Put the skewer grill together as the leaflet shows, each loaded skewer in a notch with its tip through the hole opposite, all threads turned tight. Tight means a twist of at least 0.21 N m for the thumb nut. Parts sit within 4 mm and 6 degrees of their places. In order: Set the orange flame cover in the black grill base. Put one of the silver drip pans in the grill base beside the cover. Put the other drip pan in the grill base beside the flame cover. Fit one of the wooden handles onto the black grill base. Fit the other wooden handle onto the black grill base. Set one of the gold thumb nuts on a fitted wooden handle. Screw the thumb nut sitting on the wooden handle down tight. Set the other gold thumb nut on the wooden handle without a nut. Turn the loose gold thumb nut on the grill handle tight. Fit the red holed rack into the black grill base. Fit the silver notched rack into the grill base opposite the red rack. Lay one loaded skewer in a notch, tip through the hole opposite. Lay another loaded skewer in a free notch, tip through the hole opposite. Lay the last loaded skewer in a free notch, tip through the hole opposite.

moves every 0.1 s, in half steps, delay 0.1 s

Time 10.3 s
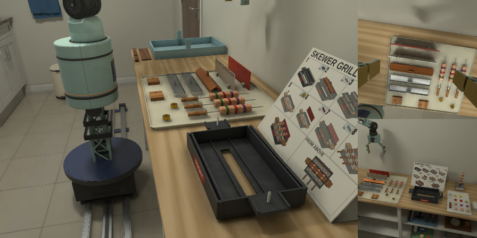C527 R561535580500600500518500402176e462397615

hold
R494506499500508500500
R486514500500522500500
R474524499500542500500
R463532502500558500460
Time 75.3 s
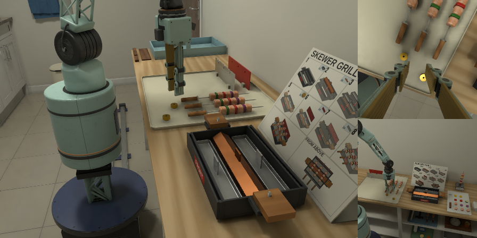C527 R496596502500600500543500410044e439412533

B500519500
B500512500
B500506500
hold
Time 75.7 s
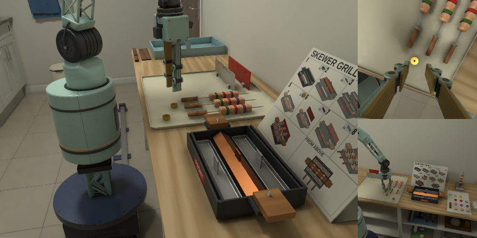C527 R494596510500600500543500410044e438412541

hold
hold
hold
hold
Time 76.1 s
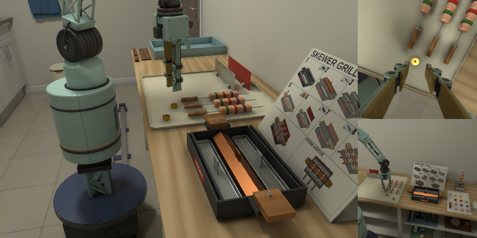C527 R494596510500600500543500410044e438412541

R500518502500500500494
R497538504
R499556506
R497558508
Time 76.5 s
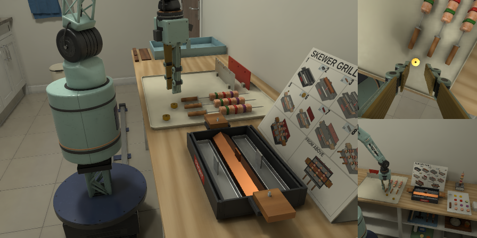C527 R494600511500600500543500410038e441414539

R497554508
R497544504500500500500
R500536502
R500530500
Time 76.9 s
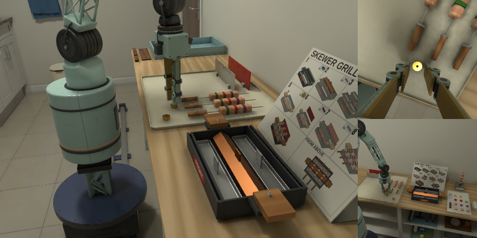C527 R494611512500600500543500410038e452418534

R500516500
hold
hold
R500500500500500500462
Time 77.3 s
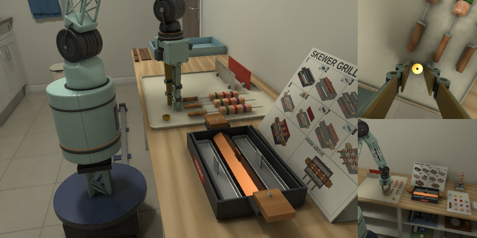C527 R494615512500600500543500409038e457421532

hold
hold
hold
hold
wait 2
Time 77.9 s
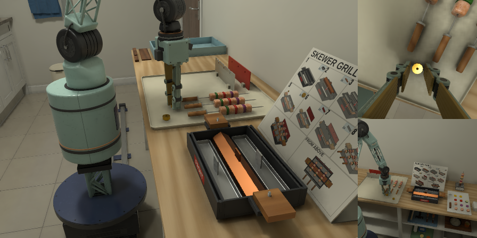C527 R494615512500600500543500409032e457421532

hold
hold
hold
R500480500
R503458494500496500500
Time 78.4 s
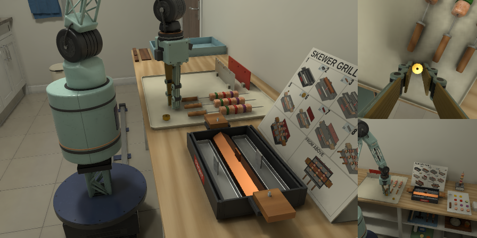C527 R494615512500600500543500409026e457421532

R515442474500478500500
R529440450500460500500
R538448432500446502500
R544460420500438500500
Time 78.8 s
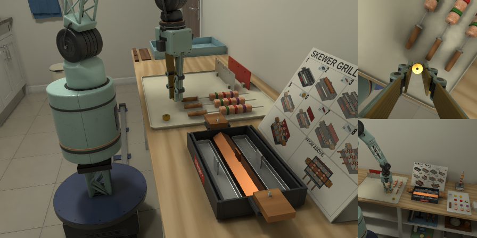C527 R497605507500600500556500417026e447416535

R547474415498434500500
R545476415496432499500
R547476415496432497500
R547476415496432499500
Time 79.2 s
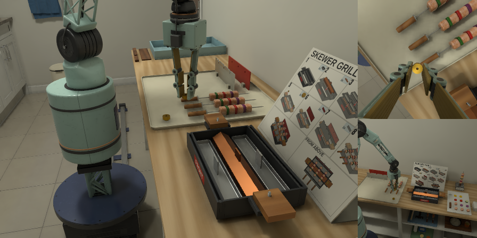C527 R507597490499600502588501453026e448418528

R547478415496432499500
R548476413496432497500
R548476413496430497500
R550478413498430498500
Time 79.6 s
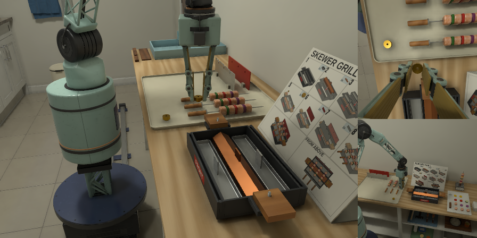C527 R517592471499600501600501502026e453422520

R547490417496434497500
R542504424496440497500
R529520448496458497500
R515530474496480499500
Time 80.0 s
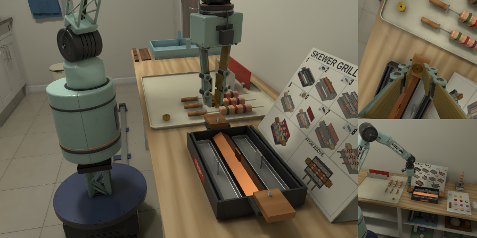C527 R527589454499600502587500550026e459428511

R506522491496494497500
R500508500
hold
R500500502500500500500
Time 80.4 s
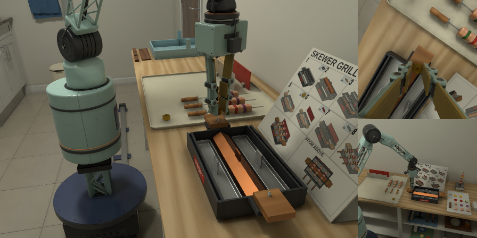C527 R529593450500600500582500558026e462430508

hold
R502510500
R502520500
R502524500
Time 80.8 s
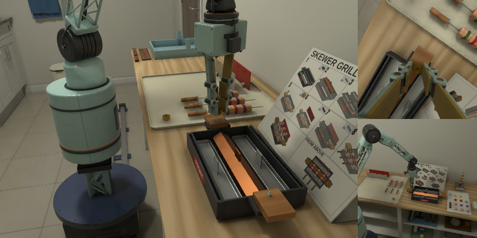C527 R529594450500600500581500558026e462431507

R500518500
R500510500
hold
hold
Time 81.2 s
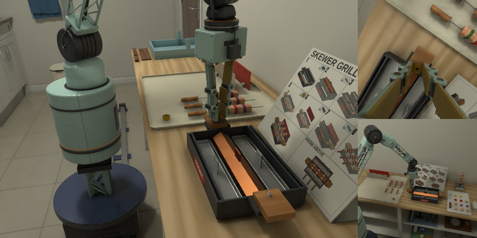C527 R529598450500600500582500558026e464432506

R500500502500534500500
R500500502500568500500
R500500502500582500500
R500500502500582500500
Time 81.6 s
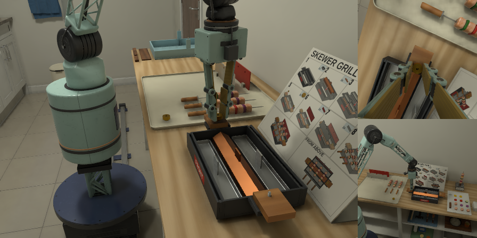C527 R529598450500600500593500536026e464432506

R500500502500582500500
R500500502500584500500
R500500502500584500500
R500500502500582500500
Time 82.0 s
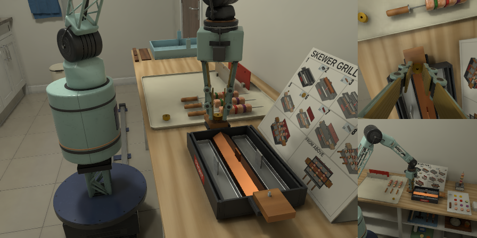C527 R529598450500600500597500476026e464432506

R502500502500582500500
R502500502502582500500
R502500502502582498500
R502500502500582498500
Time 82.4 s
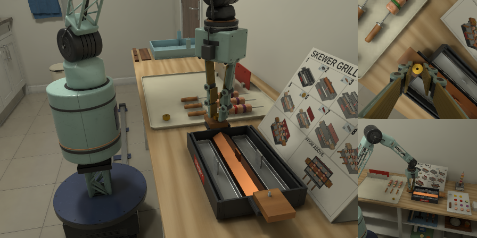C527 R528598450499600500565500424026e464432506

R502500502500584500500
R502500502500584500500
R502500502500582498500
R502500502500582498500
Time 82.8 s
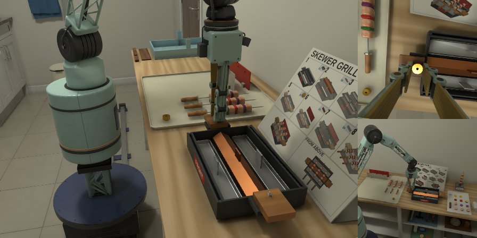C527 R528598451499600500509500400026e464432506

R502500500500582500500
R502498500500582500500
R502498500500584498500
R502498500500584498500
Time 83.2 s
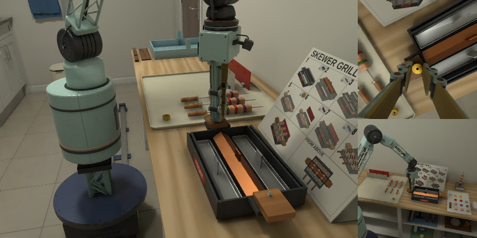C527 R528598451499600500450499413026e464432506

R502498500500582500500
R504498501500582500500
R502498500500582498500
R502498500500582498500
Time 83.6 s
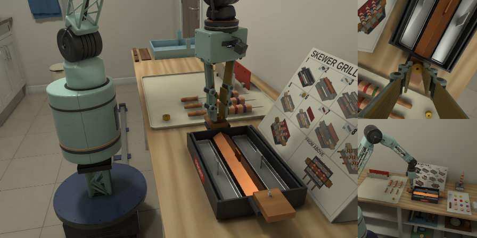C527 R529598451499600500409499459026e464432506

R502498500500582500500
R502498500500582500500
R502498500500582498500
R502498498500582498500
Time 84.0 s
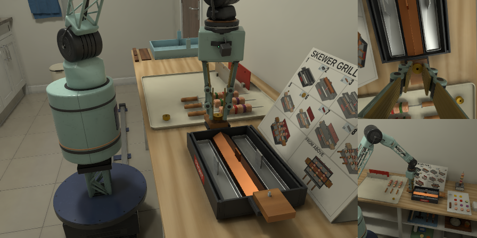C527 R529598451499600500402499519026e464432506

R502498498500582500500
R502498498498582500500
R502498500498582500500
R500498500500580498500
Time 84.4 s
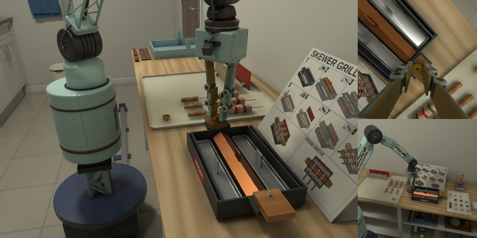C527 R529598451499600500431500572026e464432506

R500498498500582498500
R500498498500582500500
R500498500500582502500
R500498500500582500500
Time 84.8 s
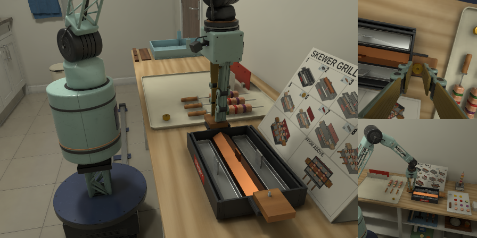C527 R529598451500600500486500599026e464432506

R500498500498582498500
R500498500498572500500
R500498500500540500500
hold
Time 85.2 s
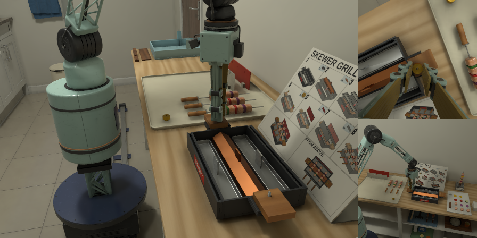C527 R529598450500600500543500590026e464432506

hold
R500498500500500500510
R500498500500500500509
hold
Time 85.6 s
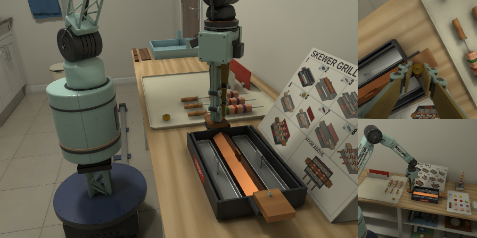C527 R529598450500600500548500588028e464432506

hold
R500500500500490500500
R500500502500460500500
R500500502500432500500
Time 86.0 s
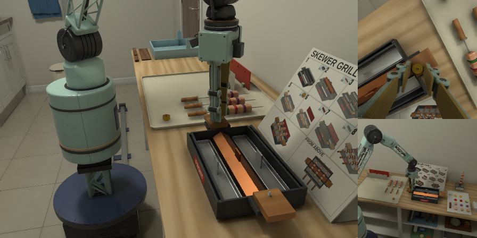C527 R529598450500600500545500589036e464432506

R500500502500420500500
R500500500500418500500
R500500500500418500500
R500500500500418500500
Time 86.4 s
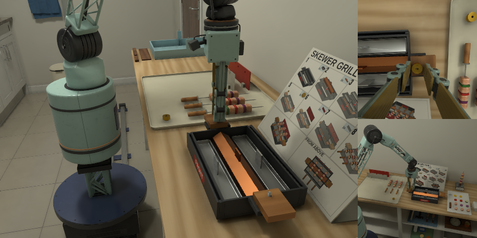C527 R529598451500600500492500600036e464432506

R500500500500418500500
R500500500500420500500
R500500500500420500500
R500500500500420500500
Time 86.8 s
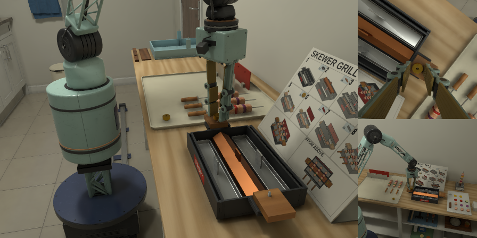C527 R529598451500600500436500577036e464432506

R500500500500418500500
R500500500500418502500
R500500500500420502500
R500500500500420500500
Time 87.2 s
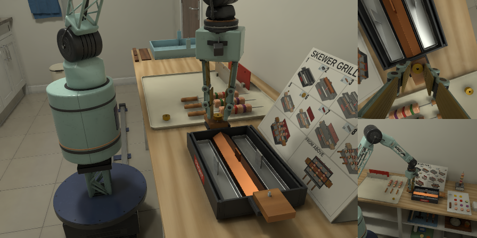C527 R529598451500600500403500526036e464432506

R498500500500420500500
R500500500500420500500
R500500500500418500500
R500500500500418500500
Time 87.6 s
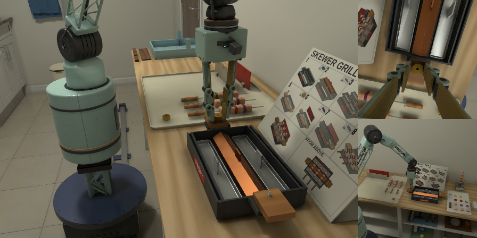C527 R529598451500600500406500466036e464432506

R500500500500420500500
R500500500500420500500
R500500500500420500500
R500500500500418500500
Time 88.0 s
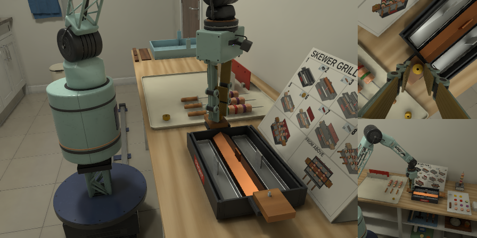C527 R529598451500600500442500418036e464432506

R500500500500418500500
R500500500500420500500
R500500500500420500500
R500500500500420502500
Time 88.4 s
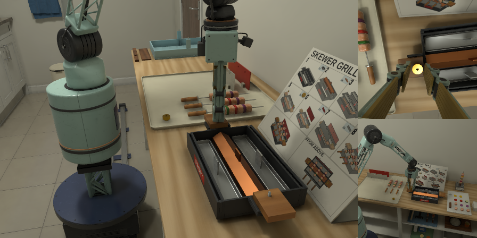C527 R529598451500600500500500400036e464432506

R500500500500418500500
R500500500500418500500
R498500500500420500500
R500500500500420500500
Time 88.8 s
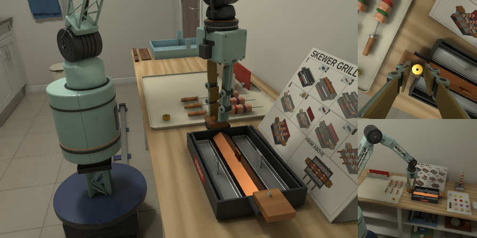C527 R529598451500600500558500418036e464432506

R500500500500420500500
R500500500500418500500
R500500500500418500500
R500500500500420500500
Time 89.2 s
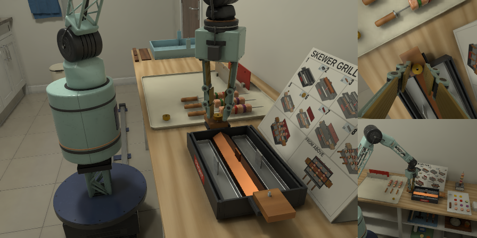C527 R529598451500600500594500466036e464432506

R500500500500420500500
R500500500500420500500
R500500500500418500500
R500500500500436500500
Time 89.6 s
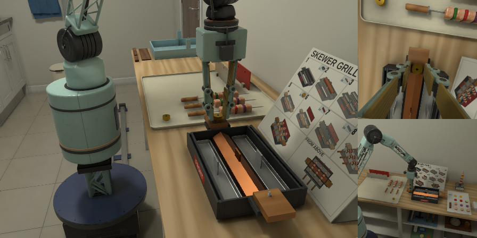C527 R529598451500600500597500526036e464432506

R500500500500470500500
hold
hold
R500500500500502500465
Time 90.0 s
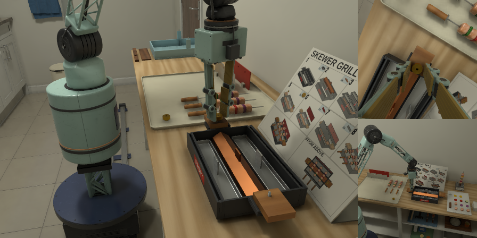C527 R529598451500600500585500553036e464432506

hold
hold
hold
R502500500500506500500
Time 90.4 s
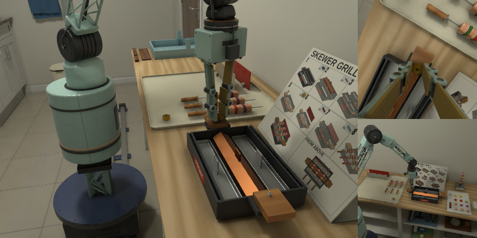C527 R529598451500600500585500552027e464432506

R502500500500534500500
R502500500500564500500
R502498500500580500500
R502498500500582500500
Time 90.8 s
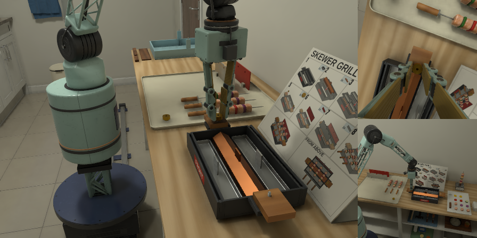C527 R529598451500600500595500530026e464432506

R502498500500582500500
R502498500500582500500
R502498500500582500500
R502498500500582500500
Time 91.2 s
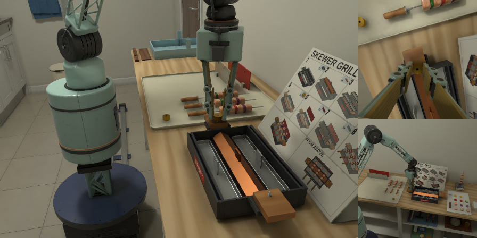C527 R529598451500600500595500470026e464432506

R502498500500582500500
R502498500500582500500
R502500500500584500500
R502500500500584500500
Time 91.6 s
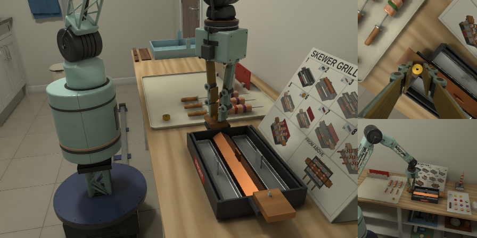C527 R529598451500600500561500421026e464432506

R502500500500582500500
R502500500500582500500
R502500500500582500500
R502500500500582500500
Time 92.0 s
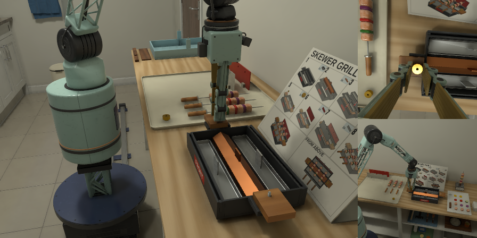C527 R529598451500600500504500400026e464432506

R500500500500582500500
R502500500500582500500
R502500500500582500500
R502500500500582500500
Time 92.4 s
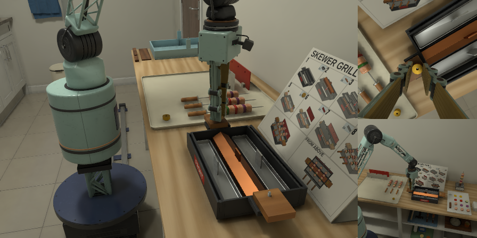C527 R529598451500600500446500416026e464432506

R502500500498582500500
R502500500498582500500
R502500500500582500500
R502500500500582500500
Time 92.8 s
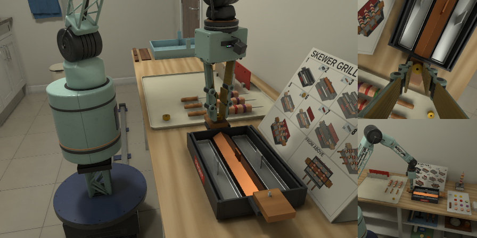C527 R529598451500600500407500462026e464432506

R502500500500582500500
R502500500500580500500
R502500500500580498500
R502500500500582498500
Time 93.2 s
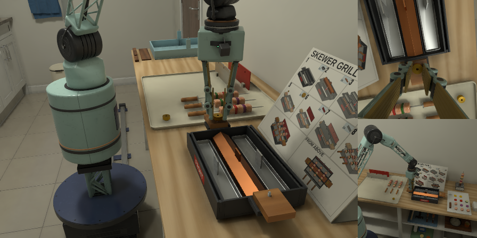C527 R529598451499600500402499522026e464432506

R502500500500582500500
R502500500500582500500
R502500500500582498500
R502500500500582498500
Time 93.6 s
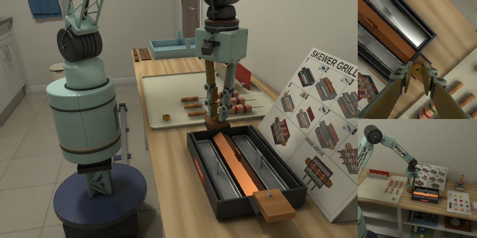C527 R529598451499600500433500574026e464432506

R502500500500582500500
R502500500500580500500
R502500500500580500500
R502500500500582498500
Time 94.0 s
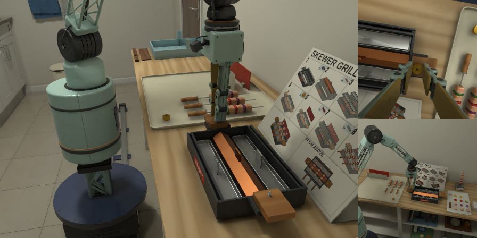C527 R529598451499600500487500599026e464432506

R502500500500582500500
R502500500498570500500
R502500500498538500500
hold
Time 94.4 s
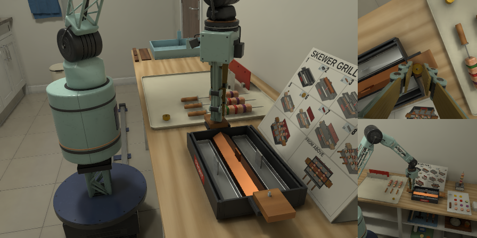C527 R529598451499600500544500590026e464432506

hold
R502500500500498500510
R502500500500498500509
hold
hold
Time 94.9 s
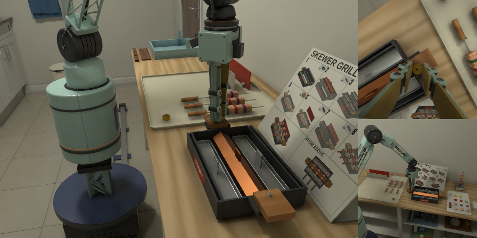C527 R529598451500600500548500588028e464432506

R498500500500498500500
R498500500500472500500
R500500500500440500500
R500500500502422500500
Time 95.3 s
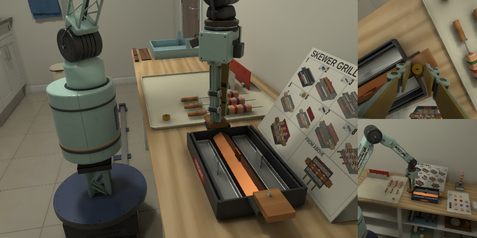C527 R529598451500600500541500591036e464432506

R500500500502418500500
R500500500500418500500
R500500500500420498500
R500500500500420500500
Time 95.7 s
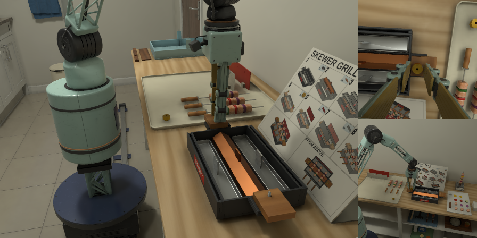C527 R529598451500600500482500598036e464432506

R500500500500420500500
R502500500500418500500
R500500500500418500500
R500500500500420500500
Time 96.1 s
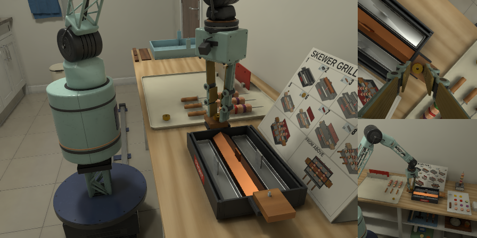C527 R529598451500600500429500570036e464432506

R500500500500420500500
R500500500500420500500
R500500500500420500500
R500500500500418500500
